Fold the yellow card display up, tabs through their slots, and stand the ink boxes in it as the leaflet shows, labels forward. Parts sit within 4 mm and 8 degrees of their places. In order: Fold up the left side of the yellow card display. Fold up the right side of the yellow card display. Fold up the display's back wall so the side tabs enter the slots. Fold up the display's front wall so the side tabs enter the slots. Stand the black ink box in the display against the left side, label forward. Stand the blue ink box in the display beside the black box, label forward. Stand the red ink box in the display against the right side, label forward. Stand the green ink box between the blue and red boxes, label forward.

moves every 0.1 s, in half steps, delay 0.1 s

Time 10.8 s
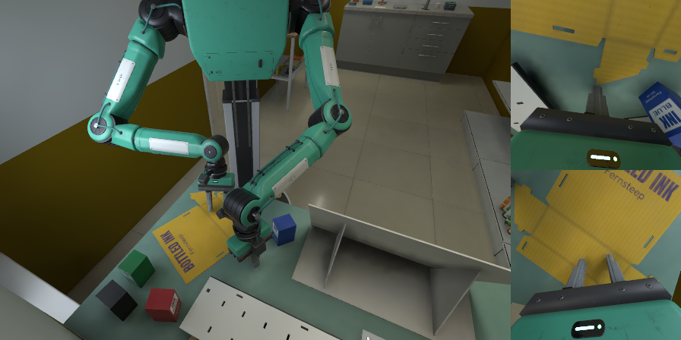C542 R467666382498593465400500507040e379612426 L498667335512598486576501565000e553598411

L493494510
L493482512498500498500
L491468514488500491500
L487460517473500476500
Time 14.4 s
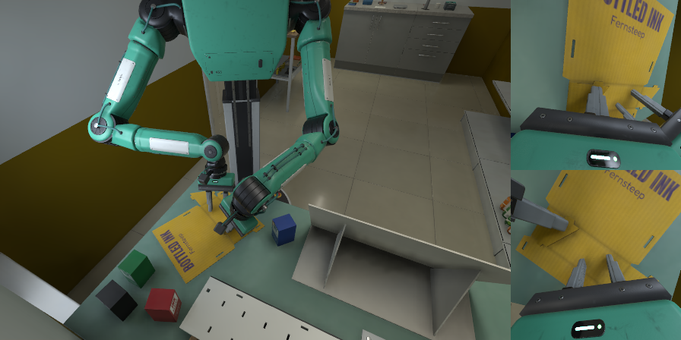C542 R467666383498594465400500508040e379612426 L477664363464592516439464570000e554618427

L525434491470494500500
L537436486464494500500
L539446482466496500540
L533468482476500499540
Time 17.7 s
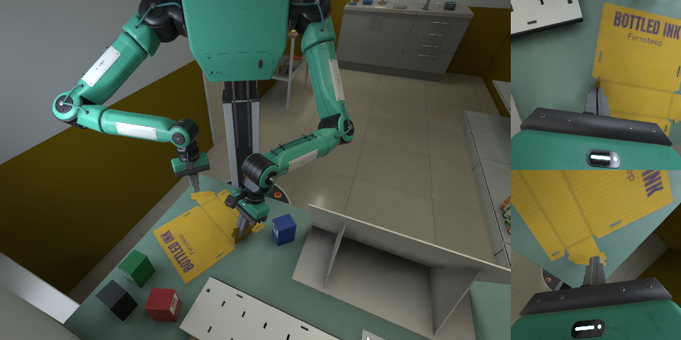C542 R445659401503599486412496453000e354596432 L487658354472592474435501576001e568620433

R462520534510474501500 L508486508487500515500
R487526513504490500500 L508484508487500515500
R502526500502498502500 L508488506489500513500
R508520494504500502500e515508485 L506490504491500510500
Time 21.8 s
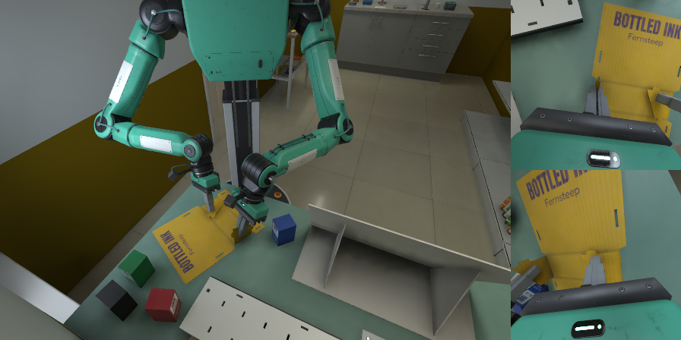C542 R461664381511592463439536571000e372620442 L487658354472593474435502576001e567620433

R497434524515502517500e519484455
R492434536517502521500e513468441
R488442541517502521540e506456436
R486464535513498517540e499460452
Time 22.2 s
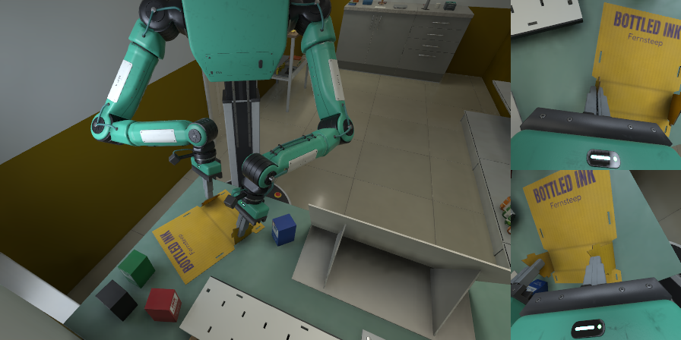C542 R460651387498596472437521575000e375617434 L487658354472592474435501576001e567620433

R487484525509496511540e495474474
R491496514506496506500e497486488
R498498506
hold
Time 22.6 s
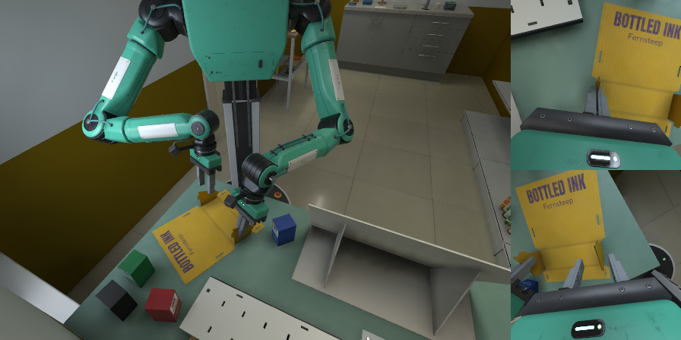C542 R458648391492597477434512574048e374611427 L487658354472592474435502576001e567620433

hold
hold
R498522502504502504494e503494490
R496544502510502509468e505486478
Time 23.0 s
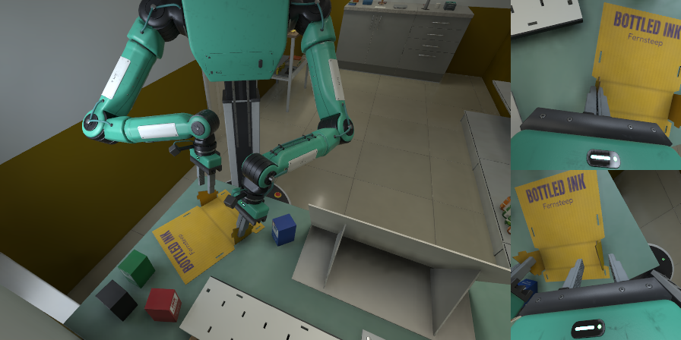C542 R458648391492597478434511574047e374611427 L487658354472592474435502576001e567620433

R490544501511502511500e503478474
R488532503508502508500e499476478
R492516504504502504500e497484488
R496504502502500502484
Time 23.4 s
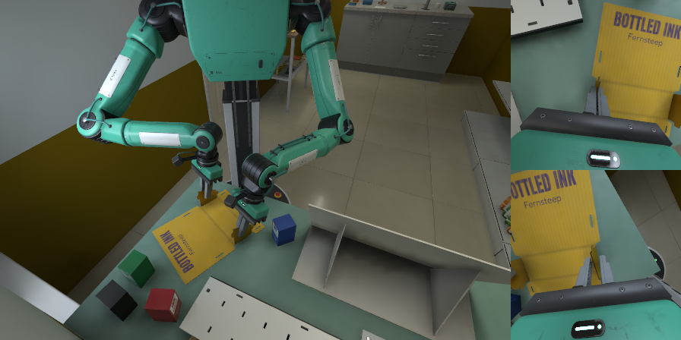C542 R456656392485598484435503576016e374607423 L487658354472592474435501576001e567620433

hold
R500498502500500500523
hold
hold
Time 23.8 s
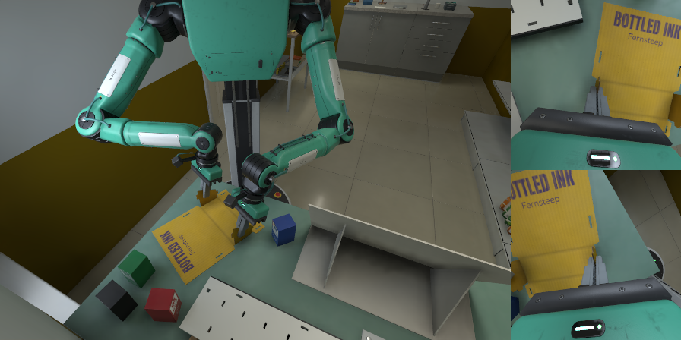C542 R456657392485598485435501576014e374606422 L487658354472592474435502576001e567620433

hold
R502492500500500500506
R502458500e496466472
R500422500500500500497e493440454
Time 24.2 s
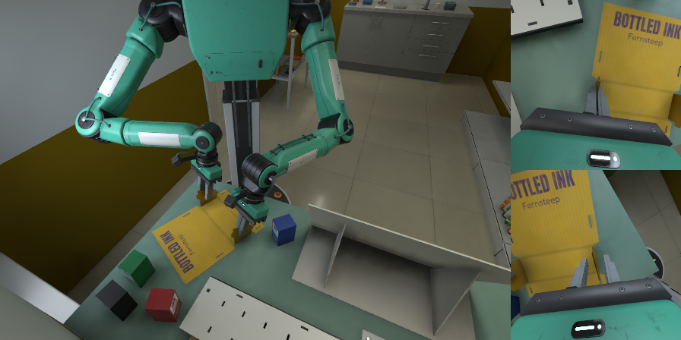C542 R456655392485598485435501576030e374606422 L487658354472592474435502576001e567620433

R498426494e492450464
R495454484502500498490e493470482
R485482453506500494500
R474500420509500490493
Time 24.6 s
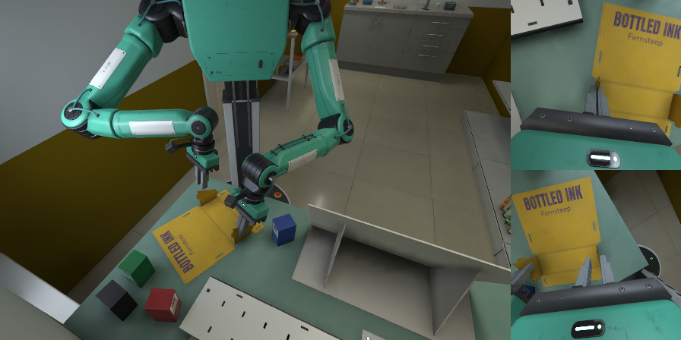C542 R455643389486598486435502576017e372596415 L487658354472592474435502576001e567620433

R469508404511500491500
R467510400509500490496
R468508398507500490500
R467510400507500490495
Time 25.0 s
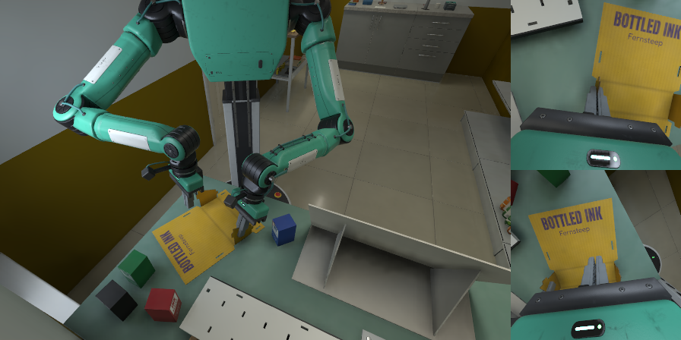C542 R448645368493600493435500576003e370592414 L487658354472592474435502576001e568620433

R467510400509500490500
R467510400509500490500
R469510402507500490500
R471512410507500490500
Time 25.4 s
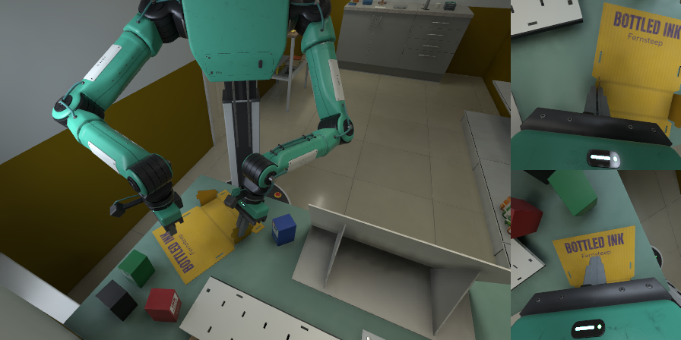C542 R441647346500600500435500576000e373589410 L487658354472592474435502576001e568620433

R476510429504500492500
R485508453502500496500
R495502478502500498500
R500500494500500500500
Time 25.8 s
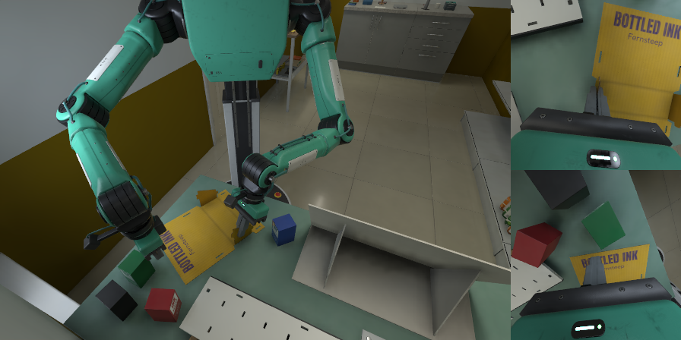C542 R436649332505600505435500576000e379588406 L487658354472592474435502576001e568620433

hold
hold
hold
R502514502
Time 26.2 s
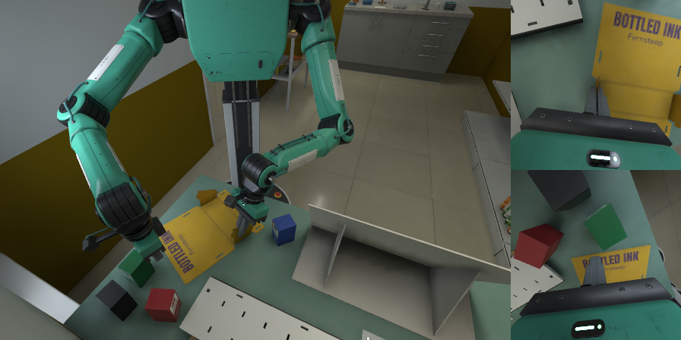C542 R436649332505600505435500576000e380588405 L487658354472592474435502576001e568620433

R502530502
R502544502 L502504506500500504500
R502548502 L504496506496500508500
R504540504 L506490508493500510500
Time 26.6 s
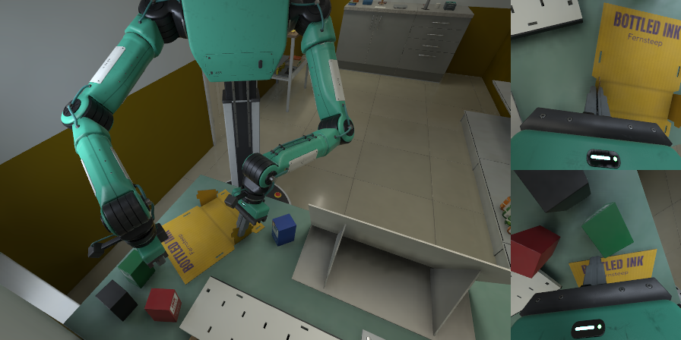C542 R436657332505600505435500576000e381590406 L487658354471592474435501576001e568621434

R504526506 L506488508491500512500
R504522506 L506490506491500510500
R508522508 L504494504494498506500
R513516513 L502496502498500504500
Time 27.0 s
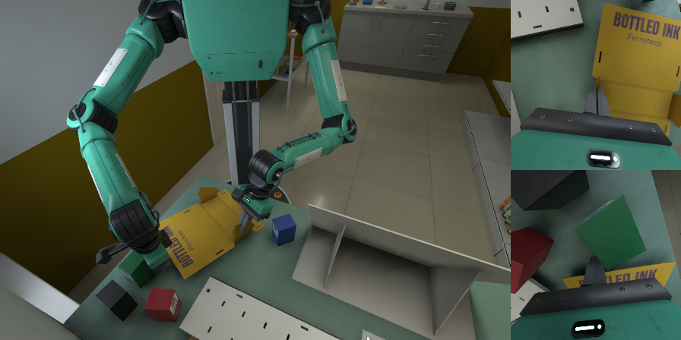C542 R437663332505600505435500576000e383593406 L488656355465589469435501576001e572623437

R517504515 L500498502500500502500
R513486513 L500504500504500496500
R510470509 L496508500507500490500
R511454511502500498500 L494510498509500488500
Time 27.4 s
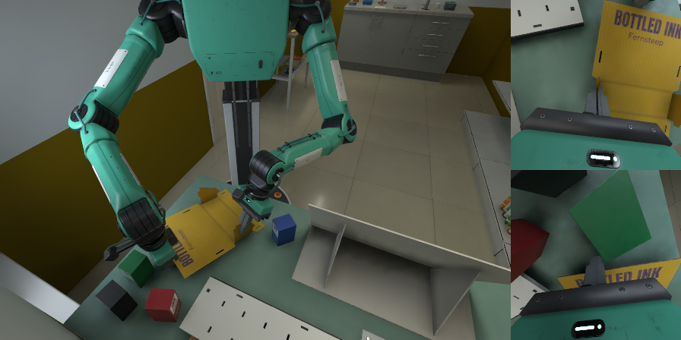C542 R440663335505600504435500576000e383594407 L488657355466589470435501576001e572623438

R519442517502500496500 L494512498509500490500
R527432522502500496500 L496512498506500494500
R535426528504500496500 L498512500
R542428534504500496500
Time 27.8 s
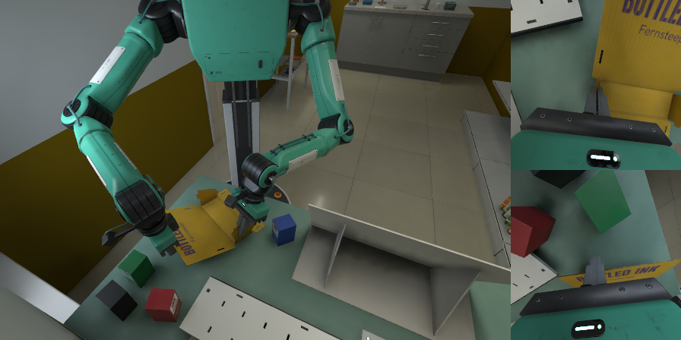C542 R443653337507600505435501576000e380590407 L487658355472593475435501576001e568620433

R546434539504500496500 L500512500
R550442541504500496500
R552450541504500496500
R554458543
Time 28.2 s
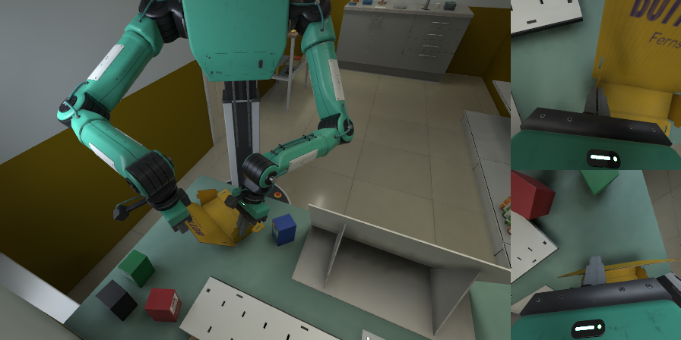C542 R453637346510599508435500576000e380588405 L487658355472593475435501576001e568620433

R552468545502500498500
R548476541
R542482536
R534488530500500502500
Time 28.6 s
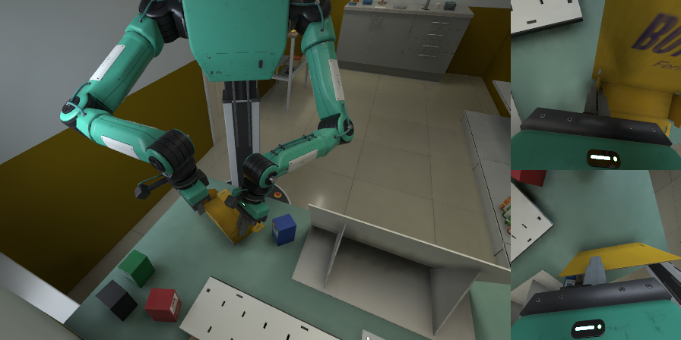C542 R464631355511599509435500576000e382588404 L487658354472593475435501576001e567620433

R531492526498500502500
R525496521498500504500
R521498519498500504500
R517498515498500504500
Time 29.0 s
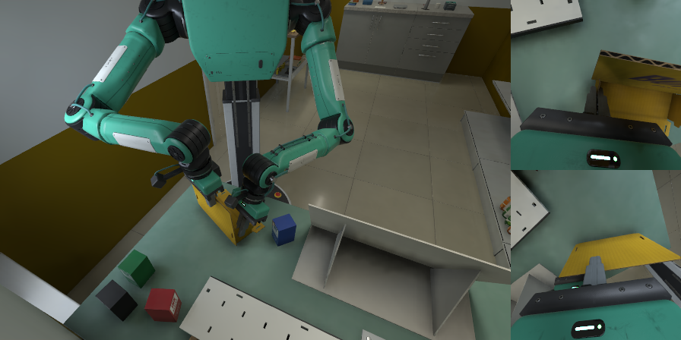C542 R470630360508599507435500576000e386588403 L487658354472593475435501576001e567620433

R513498513498500502500
R511498511
R512498509500498500510
R502488500500498502507
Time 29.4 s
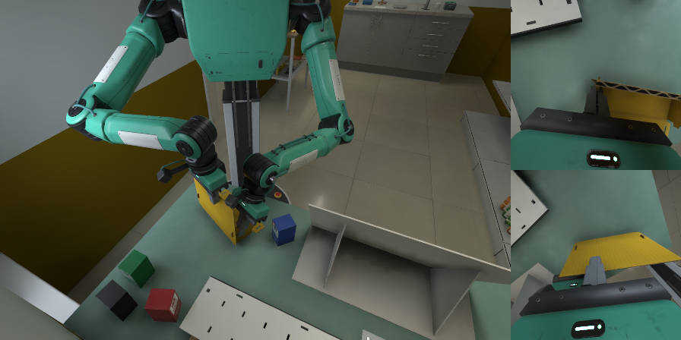C542 R471629362506600505436500577002e387589402 L487658355471592475436501577001e568621433

R492474494496500504540
R486452499485500515540e493460484
R483440513479500525540e496430472
R484456533485500519540e485428477
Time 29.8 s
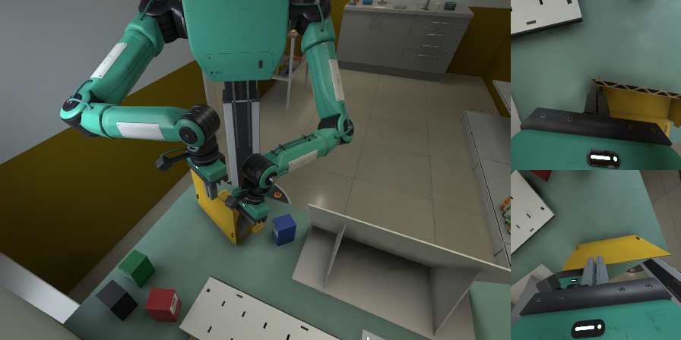C542 R470622362498600497435501576004e387584400 L487658354471593475435500576001e568620433

R485484547496500508540e474458495
R488500543500500500540e478488505
R492500528502500498540
R495500514502500500540
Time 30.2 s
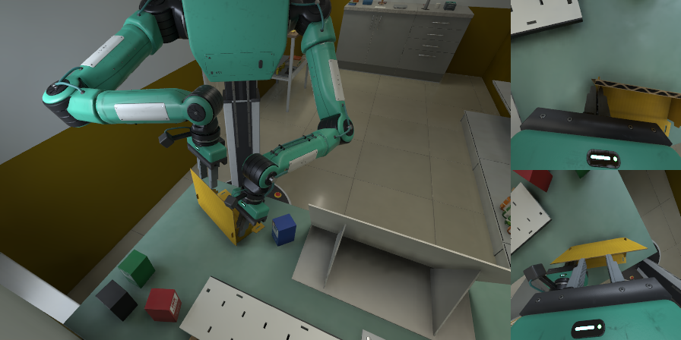C542 R467619370492599493435501576049e383574398 L487658354472593475435501576001e567621433

R500500504500500500540
R502500502500500500523
hold
hold
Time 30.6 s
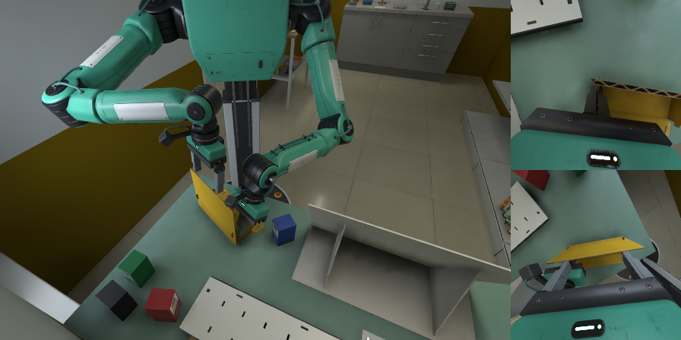C542 R467619371492599493435500576100e382574399 L487658354472593475435501576001e567621433

hold
R500508500 L502506504
R498518500 L502502504500500500521
R498520502 L502500504
R500518504500498500500 L502498504500500500519
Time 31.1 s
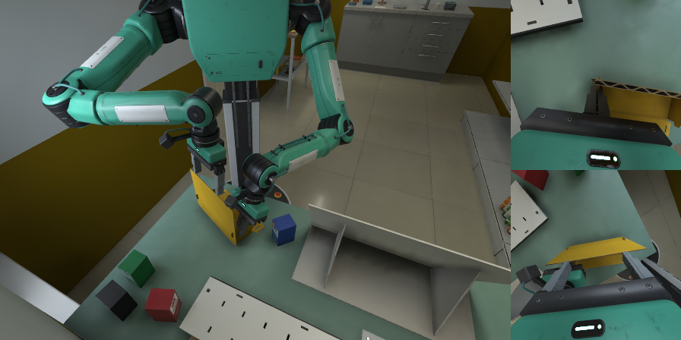C542 R467620371492599493435500576100e382575399 L487658354472593475435501576001e568621433

R500520504 L508482508
R500524504 L513464515500500500496
R500516504 L516448531500500498500e526488497
R502514504 L517446551502500498484
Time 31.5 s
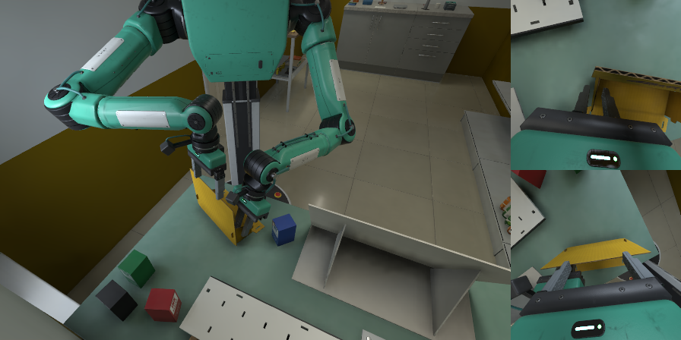C542 R466625371493599493435500576100e381577400 L488656355472593475435501576024e569620433

L518476575506500494500
L515512595508500492494
L514540601509500490500
L513552595508500492500
